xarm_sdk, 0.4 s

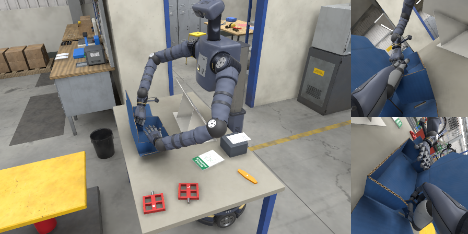R 520 -85 861, 33 -2 -94, 8 100 0, 0, tips 18 43 103, 18 57 109, 6 46 60, -10 43 56, -22 42 50. L 452 108 851, 1 -50 -87, -10 86 -50, 29, tips 55 -104 74, 26 -143 97, 4 -153 102, -18 -145 97, -40 -122 85. Base. Camera 634 1272 1720, -22 -83 -51, -96 28 -5
right.set_servo_cartesian([519.9, -85.5, 860.8, 179.7, 19.1, 175.3])
right.set_gripper_position(0)
right.move_thumb(18.2, 42.5, 102.8)
right.move_index(18.3, 57.0, 109.5)
right.move_middle(6.4, 45.8, 60.1)
right.move_ring(-10.3, 43.2, 55.9)
right.move_little(-22.0, 41.8, 50.5)
left.set_servo_cartesian([452.0, 107.7, 850.7, -150.0, -2.1, -174.8])
left.set_gripper_position(258)
left.move_thumb(54.7, -104.2, 74.3)
left.move_index(26.2, -143.2, 97.2)
left.move_middle(4.3, -153.4, 102.0)
left.move_ring(-17.9, -145.0, 97.4)
left.move_little(-39.7, -122.4, 85.4)
base.move(0.0, 0.0, 0.0)

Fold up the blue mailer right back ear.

right.set_servo_cartesian([518.5, -85.3, 852.9, 180.1, 18.1, 175.5])
right.move_thumb(21.2, 61.9, 90.4)
right.move_index(23.4, 34.5, 89.9)
right.move_middle(6.4, 44.8, 62.2)
right.move_ring(-10.6, 42.6, 55.7)
right.move_little(-21.6, 41.8, 50.4)
left.set_servo_cartesian([463.5, 105.2, 827.9, -150.4, -7.2, -174.8])
left.move_thumb(53.9, -104.2, 74.8)
left.move_index(26.3, -143.4, 97.1)
left.move_middle(4.4, -153.4, 102.0)
left.move_ring(-17.9, -144.6, 97.1)
left.move_little(-39.9, -122.0, 85.8)
base.move(-0.1, 0.0, 0.0)
